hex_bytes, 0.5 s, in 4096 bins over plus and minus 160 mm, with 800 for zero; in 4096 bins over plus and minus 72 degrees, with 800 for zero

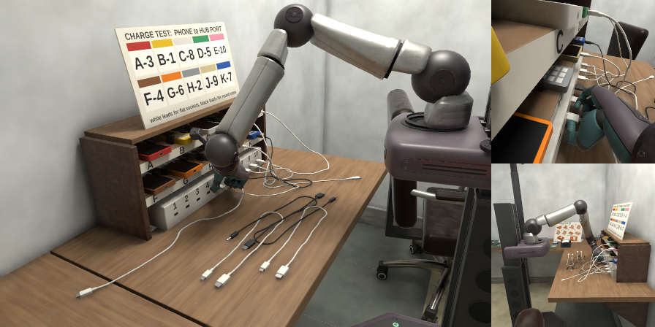R -93 451 955, -39 87 30, 60 -1 80, 12, tips 17 29 107, 17 69 107, 6 44 73, -10 40 65, -22 40 57. Base. Camera 479, -2 37 93, 100 5 0

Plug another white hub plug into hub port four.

5B055C3EF90880C64DE248008008008027D17FF800800800800800800800800800800800800
